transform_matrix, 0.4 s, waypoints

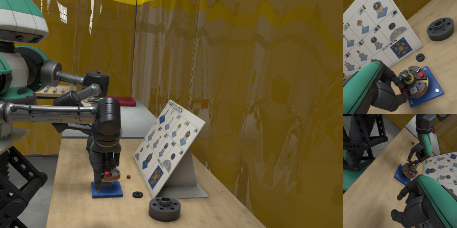R 420 -379 991, 0 -1 -100, -18 98 -1, 12, tips 15 28 124, 15 66 125, 6 44 74, -10 40 67, -21 40 59. L 390 -142 955, 0 1 -100, -95 -30 0, 2, tips 16 -34 124, 16 -58 125, 6 -45 63, -10 -43 55, -22 -41 51. Base. Camera 532 -1151 1337, 8 98 -20, 99 -6 9
right matrix: -0.984 -0.176 0.003 0.420 -0.176 0.984 -0.005 -0.379 -0.002 -0.006 -1.000 0.991; gripper: 0.012; thumb: 0.015 0.028 0.124; index: 0.015 0.066 0.125; middle: 0.006 0.044 0.074; ring: -0.010 0.040 0.067; little: -0.021 0.040 0.059
left matrix: 0.299 -0.954 -0.001 0.390 -0.954 -0.299 0.009 -0.142 -0.009 -0.002 -1.000 0.955; gripper: 0.002; thumb: 0.016 -0.034 0.124; index: 0.016 -0.058 0.125; middle: 0.006 -0.045 0.063; ring: -0.010 -0.043 0.055; little: -0.022 -0.041 0.051
base: 0.000 0.000 0.000

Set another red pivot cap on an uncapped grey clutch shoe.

right matrix: -0.984 -0.176 0.003 0.420 -0.176 0.984 -0.005 -0.378 -0.002 -0.006 -1.000 0.991; thumb: 0.015 0.027 0.124
left matrix: 0.302 -0.953 0.001 0.389 -0.953 -0.302 0.004 -0.143 -0.003 -0.002 -1.000 0.951; gripper: 0.000; thumb: 0.017 -0.044 0.121; index: 0.017 -0.048 0.122; little: -0.021 -0.041 0.051
